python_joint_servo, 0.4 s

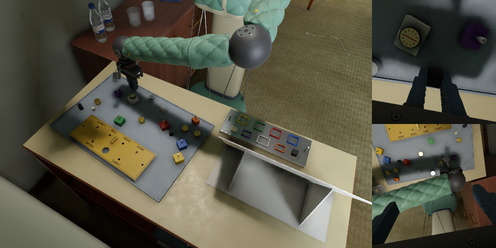R joints 115 35 -93 101 -68 97 -113, 736 -83 1364, 0 0 -100, 0 -100 0, 110. L joints 85 12 -109 100 80 -71 86, 648 -153 863, 0 0 -100, -9 -100 0, 20. Torso joints 759. Camera 1184 457 1660, -49 -30 -82, -53 85 1
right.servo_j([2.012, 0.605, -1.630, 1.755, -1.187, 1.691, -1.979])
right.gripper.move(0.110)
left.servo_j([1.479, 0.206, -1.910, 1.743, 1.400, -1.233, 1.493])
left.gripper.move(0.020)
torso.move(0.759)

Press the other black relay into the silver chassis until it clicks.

left.servo_j([1.538, 0.235, -1.875, 1.796, 1.453, -1.272, 1.495])
left.gripper.move(0.000)
